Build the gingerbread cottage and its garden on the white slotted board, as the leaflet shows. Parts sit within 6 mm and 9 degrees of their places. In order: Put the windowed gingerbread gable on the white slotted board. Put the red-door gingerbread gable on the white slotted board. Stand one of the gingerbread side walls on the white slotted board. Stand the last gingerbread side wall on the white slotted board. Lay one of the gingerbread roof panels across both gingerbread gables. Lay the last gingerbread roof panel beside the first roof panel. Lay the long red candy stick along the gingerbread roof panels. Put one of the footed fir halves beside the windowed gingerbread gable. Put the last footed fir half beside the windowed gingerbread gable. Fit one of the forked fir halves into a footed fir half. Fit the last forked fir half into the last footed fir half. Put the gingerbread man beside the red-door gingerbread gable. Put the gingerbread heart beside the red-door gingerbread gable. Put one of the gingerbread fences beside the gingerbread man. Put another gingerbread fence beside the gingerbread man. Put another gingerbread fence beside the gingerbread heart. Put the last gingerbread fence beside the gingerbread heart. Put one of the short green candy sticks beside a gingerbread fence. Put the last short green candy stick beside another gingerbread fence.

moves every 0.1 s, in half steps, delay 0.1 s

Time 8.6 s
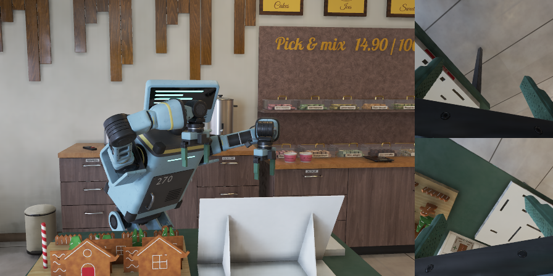C507 R489573629501600500568500573110e423537592 L563598678499600500568500573110e575556754

hold
R500496500e504506496 L500496500
R500486500e514516489 L500486500e504510496
R500474500e520514489 L500472500e504512493
R500462500499500499500e520506492 L500462500e502500493
R499450501e521496496 L500450500499500499500e500488492
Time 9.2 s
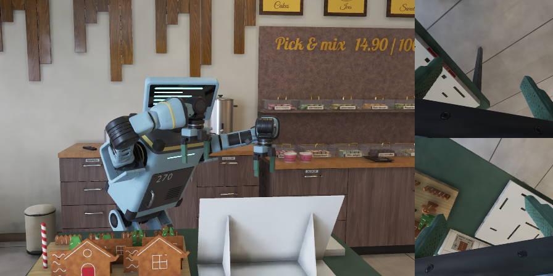C507 R489568629501600499568500573110e426539590 L563592678499600500568501573110e576557753

R499448501e518486499 L499446501e497480491
R499454501e513480502 L500452500e496474493
R500460500e508478503 L500460500e496474496
R500464500e507478504 L500464500e494476497
R500468500499500499500e506478503 L500468500e496476498
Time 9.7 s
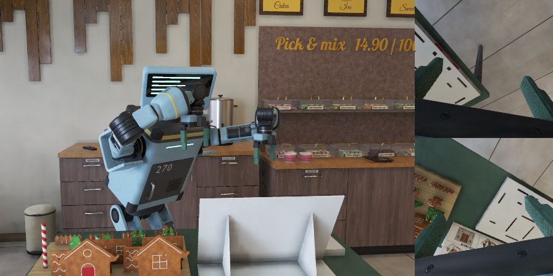C507 R489555629501600499568500573110e430533591 L563579678500600499568501573110e575550751

R499462501e504474504 L500460500499500499500e493470498
R499456501e503466506 L500456500e492464500
R500454500e501464510 L499454501e490462498
R500460500e500468508 L499460501e490466498
R499464501e498468510 L500464500e489470500
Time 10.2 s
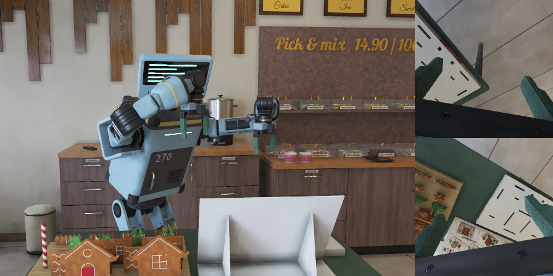C507 R489543629502600499568500573110e430525593 L563568679500600499568501573110e573541751

R500462500e494464511 L500462500e486466500
R500460500e493460515 L500460500e484466498
R500464500e493462515 L500466500e483472497
R503474497e490468515 L500476500501500501500e480478497
R503490497501500501500e488476514 L501490499e480488497
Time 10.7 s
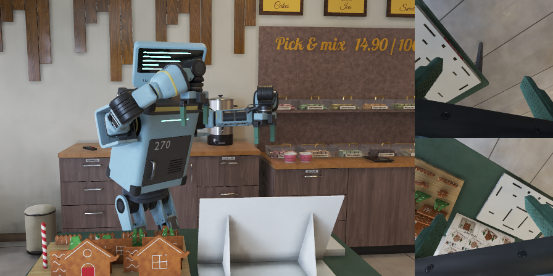C507 R489533629502600499568500573110e428515596 L563558679500600499568501573110e568533750

R504502496503500503500 L501504499501500501500e487504495
R502506496 L501510499e497512494
hold
R499494501
hold
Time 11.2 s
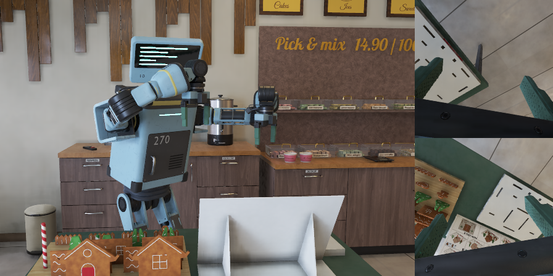C507 R489534629500600500568500573110e427514597 L563559678499600500568501573110e567534750

hold
B505503499
B514508497
L506500500 B523514495
L510504499501500501500 B532519493
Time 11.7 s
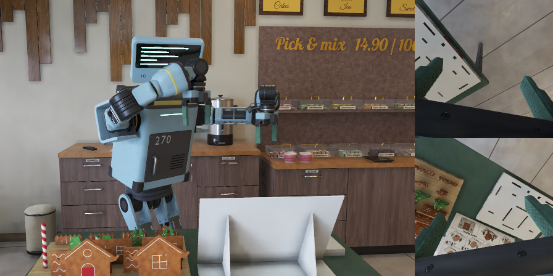C507 R494534627501600500569499573110e432514596 L568558676500600499569501572110e573534748

B540524491
B546527490
B551530489
B554532489
B555533488
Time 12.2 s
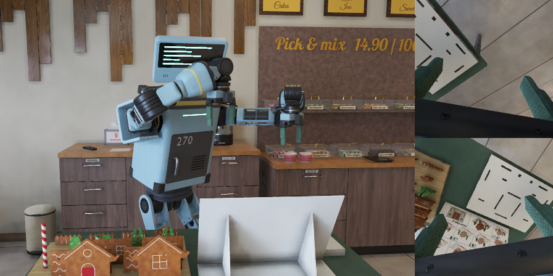C507 R520534618501600500571499570110e456514590 L596559664499600500572501570110e603534735

B556533488
B554532488
B550530489
B544526490
B539523492
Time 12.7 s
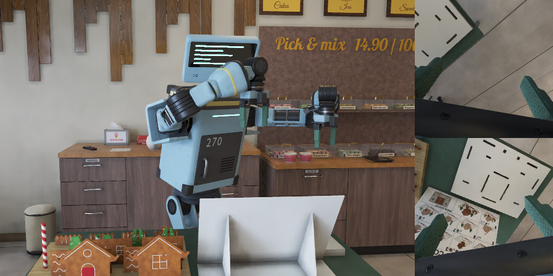C507 R549534607500600500574500567110e483514582 L627559650499600500575501566110e636534721

B531518493
L496496501 B523513495
B513508497
hold
hold
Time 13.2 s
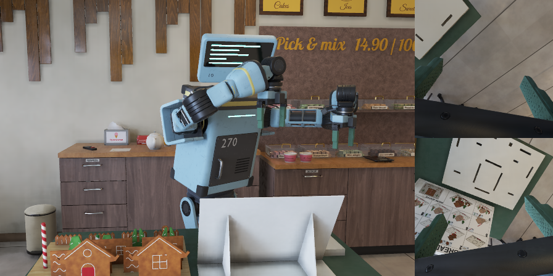C507 R559534603500600500576500565110e493514578 L638559644499600500576501565110e648534715

hold
hold
hold
hold
hold
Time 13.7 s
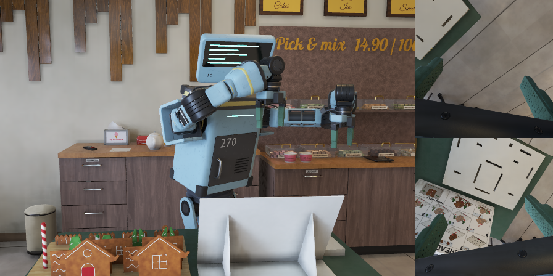C507 R558534603501600500576500566110e493514578 L637559644499600500576501565110e648534715

hold
hold
hold
R492500491e482490498
R478498480500502500500e462480498
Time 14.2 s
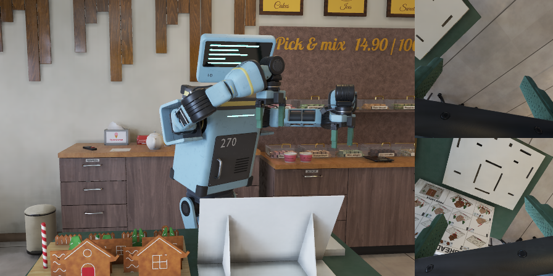C507 R558534603500600500576500566110e492513578 L637559644499600500576501565110e648534715

R456494462500510500500e434470497
R442494448500518500500e414464499
R438500443500528500500e412470504
R438502443500534500460e416476508
R440504446500536500460e422480511
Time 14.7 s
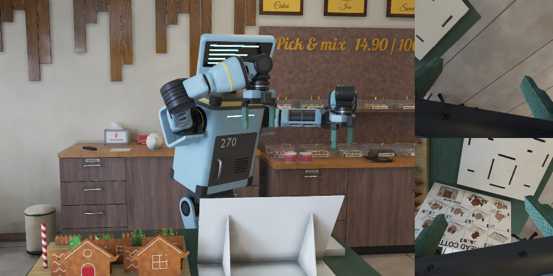C507 R543533589501600500587500549110e470505579 L637558644499600500576501565110e648533715

R442510448500536500460e433494508
R443510446500538500500e439508506
R443514446500538500500
R445516448500536500460
R445520451501536501460
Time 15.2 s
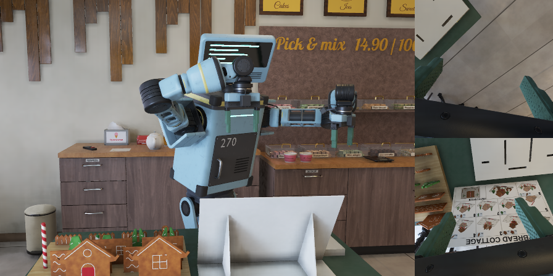C507 R527537574501600500599499515071e453508580 L637559644499600500576501565110e648534715

R445522451499538501466
R445526451499538501500
R446528452500536500500
R447528451500536500500
R447530451499536501500
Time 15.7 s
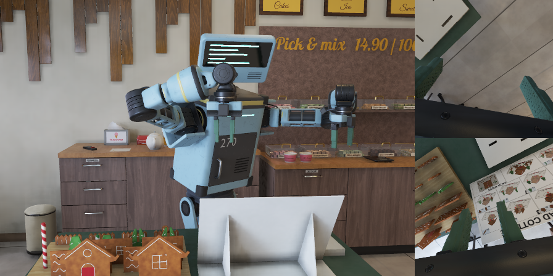C507 R512544560501600500598499479037e442515582 L637559644499600500576501565110e648534715

R449534452499538501500e469514511
R450536454500538500500
R450536454500536500500
R449540455499536501500
R450540456499538501500
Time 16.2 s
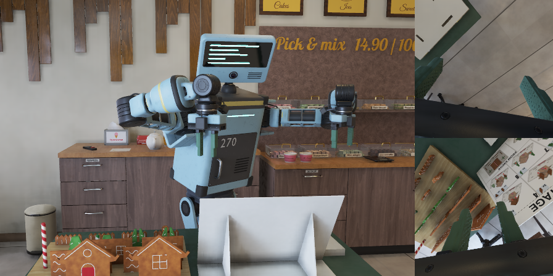C507 R498554547500600500584500446037e433521585 L637559644499600500576501565110e648534715

R452542455500538500500
R453544456500536500500
R454546458499536501500
R454548458499538501500
R456548459500538500500
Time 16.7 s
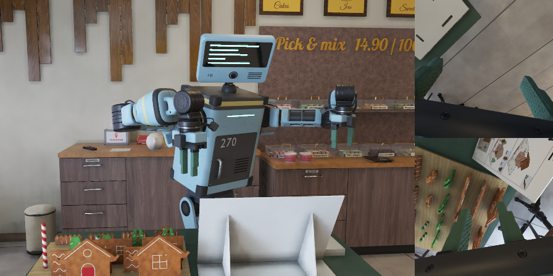C507 R485566535500600500560500420037e429526587 L637559644499600500576501565110e648534715

R457548461500536500500
R457552461499536501500
R457554461499536501500
R458558462500536500500
R458562462499536499500
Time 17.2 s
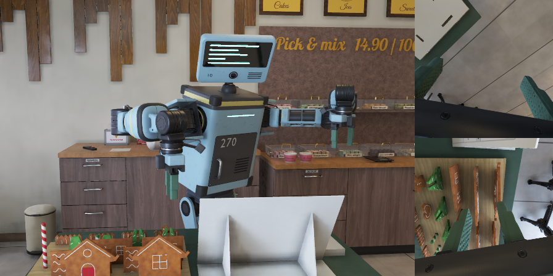C507 R473581524500600501528501404037e428529587 L637559644499600500576501565110e648534715

R460568464497528500500
R464568468499518501500
R478554480500510500500
R490536490
R497516497
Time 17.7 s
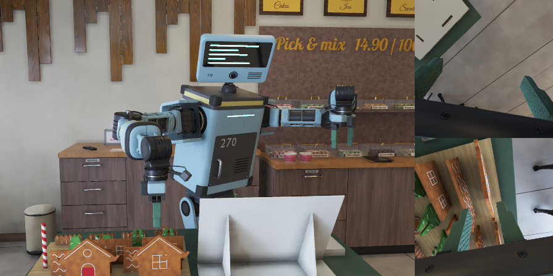C507 R465597517500600500512500401037e431533585 L637559644499600500576501565110e648534715

hold
hold
hold
R501486501
R503472500
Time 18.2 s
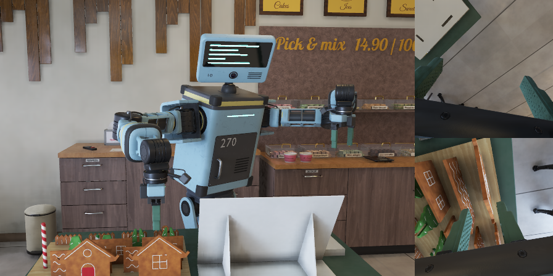C507 R465596517500600500513500401037e430533586 L637559644499600500576501565110e648534715

R504458499
R507456496
R509488495
R509526495
R504540496e509504495
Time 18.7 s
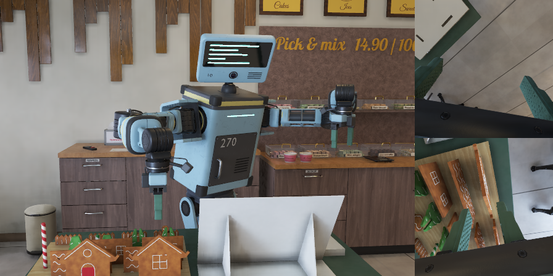C507 R467592516500600500513500401037e432532585 L637559645499600500576501565110e648534715

R500532497e504500499
R500516500
hold
hold
hold
R500510500
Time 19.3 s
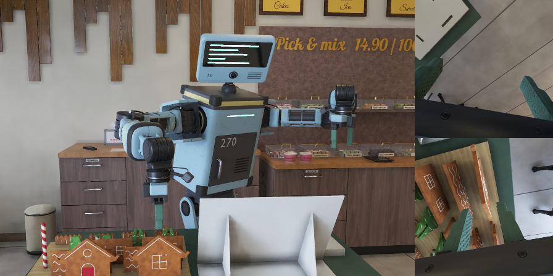C507 R467596516500600500513500401037e432532584 L637559644499600500576501565110e648534715

R499522501
R499540501
R500554500
R500562500
R500560500
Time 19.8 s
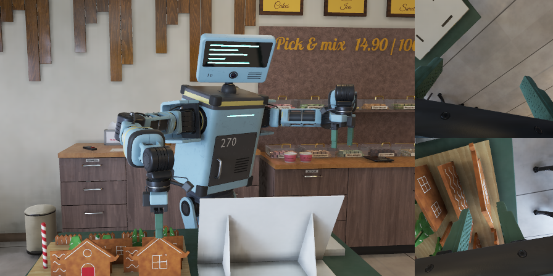C507 R467606516500600500513500401037e434535583 L637559644499600500576501565110e648534715

R500554500497500500500
R500546500
R500530500
R500516500
R500508500
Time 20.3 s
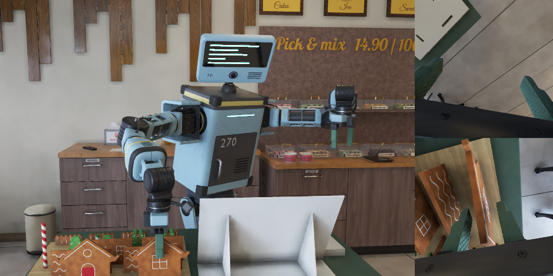C507 R467619516500600499513499401037e436538583 L637559644499600500576501565110e648534715

hold
hold
R500498500500500500471
hold
R500500500
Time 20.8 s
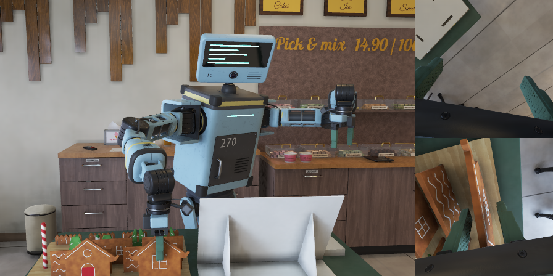C507 R467619516500600499513499401027e436538583 L637559644499600500576501565110e648534715

hold
hold
hold
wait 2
R500490500 L508500509500498500500
R500476500 L519500520500496500500e508490526
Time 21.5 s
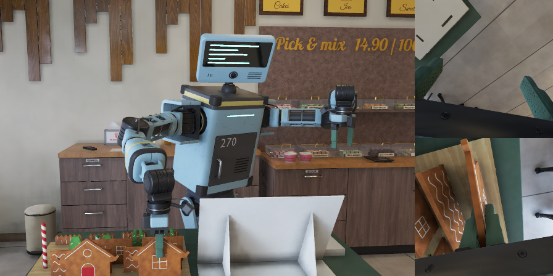C507 R467619516500600499513499401007e436538583 L638559645499600500575501566110e648534716

R500456500 L534500539500492500500e513476551
R500440503 L548500559500488500500e515468571
R500424511 L556500573500484500500e512464588
R498414524 L559500582500482500500e506466594
R497414547 L556498588500482500500e502482592
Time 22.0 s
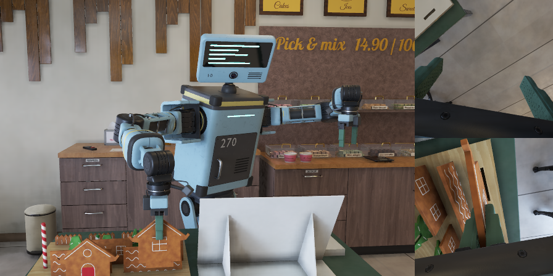C507 R467601518500600499513499401007e430533586 L651558661499600500567500574110e651525736

R498428568 L550502590500482500500e499502586
R508438581 L546502592500482500500e495508585
R523444585 L542498593500482500500
R543458583 L536500587501482501500
R563472578503502500500 L528502578501484501500
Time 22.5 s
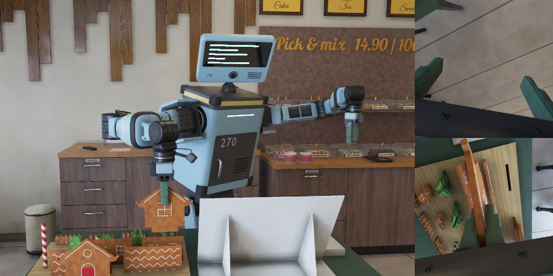C507 R472584540500600498512498401007e417533596 L663559686499600500553501585110e649527759

R578484567 L517500556500490500500
R586496559 L509500533500494500500
R594506552501502499500 L505500514
R597512543e548482463
R598516539501502499500
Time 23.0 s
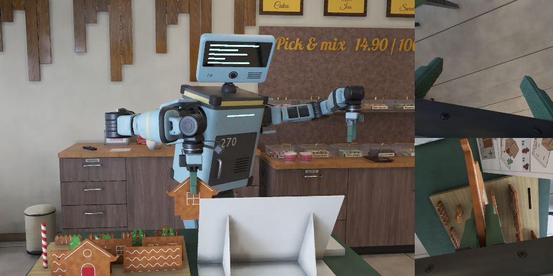C507 R495583556500600499511499401007e425530589 L666559695499600500548501588110e647528766

R598518536
R598522533500502500500
R598524531500502500500
R598528528
R598530528
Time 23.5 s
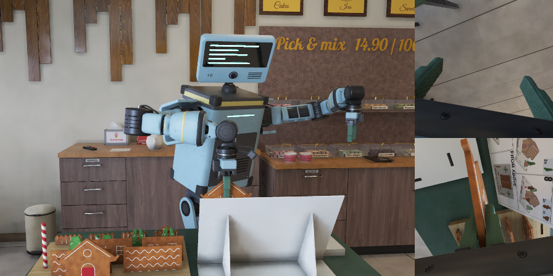C507 R522590565500600499509499400007e446528578 L666559695499600500548501588110e648528766

R597532526e593498475
R594534526e595500481
R596536525e595506487
R594540523
R594540523
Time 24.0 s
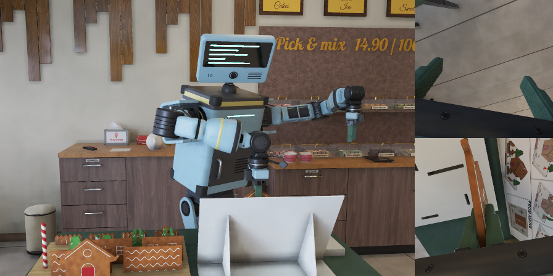C507 R549600572500600500509500400007e473529574 L666559695499600500548501588110e648528766

R590544525
R580544520
R565542516
R539538509
R514528503
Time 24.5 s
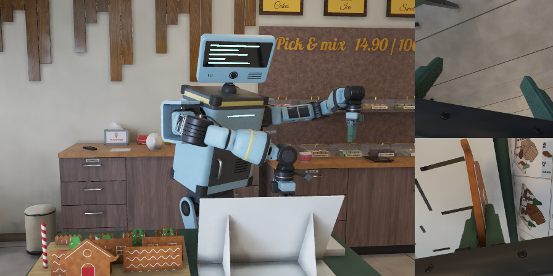C507 R569612577500600500509500400007e493536576 L666559695499600500548501588110e648528766

R500514500
hold
hold
R500500500
hold
R506502500
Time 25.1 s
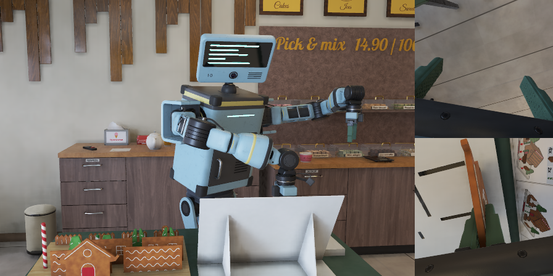C507 R569613577500600500509500400007e494538576 L666559695499600500548501588110e648528766

R508504500
R508504503
R504504502
R501506499
R500510500
